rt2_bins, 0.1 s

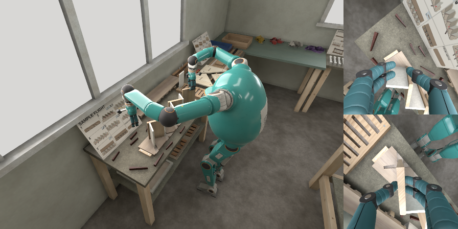R 367 -123 207, -2 3 -100, -78 63 3, 9, tips 0 -12 145, 12 14 146, -12 14 146. L 466 474 252, -1 1 -100, 80 -60 -1, 22, tips 0 20 145, 12 -19 146, -12 -19 146. Base. Camera -186 1093 1064, 39 -65 -65, -86 -51 -1

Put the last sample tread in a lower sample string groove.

0 128 128 123 127 127 127 255 128 128 128 128 128 128 128 128 128 128 128 128 128 128 128 210 128 128 128 128 128 128 128 128 128 128 128 128
